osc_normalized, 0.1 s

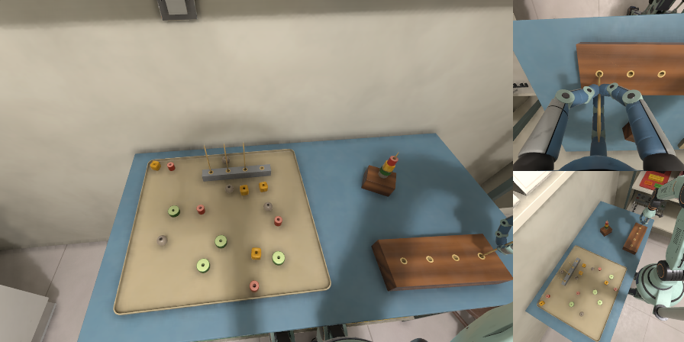R 181 -413 925, 0 0 -100, 54 84 0, 0, tips 0 -6 146, 6 4 146, -7 4 146. Base. Camera 50 201 1469, 61 -7 -79, -11 -99 0

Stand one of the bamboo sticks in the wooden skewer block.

[0.000, -0.002, -0.016, 0.000, 0.000, 0.000, 1.00, 0.000, 0.000, 0.000, 0.000, 0.000, 0.000, 0.000, 0.000, 0.000, 0.000, 0.000, 0.000]
